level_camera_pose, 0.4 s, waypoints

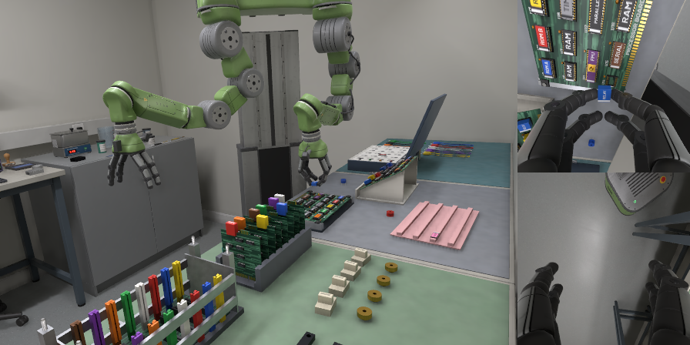R -400 284 1060, 0 100 0, 92 0 -38, 126, tips 18 -74 147, 18 74 147, -18 74 147, -18 -74 147. L 177 353 1192, 11 98 16, -89 3 45, 14, tips 19 15 146, 18 -15 146, -18 -9 144, -18 9 144. Base. Camera 425, -2 26 97, 100 6 0
R400571515500600500592500462126t500500500i500500500m500500500r500500500 L544588548511598516411503545014t500500500i500500500m500500500r500500500 B500500500

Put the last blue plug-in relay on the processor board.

L543590550512598518417500556000t500496498i500506498
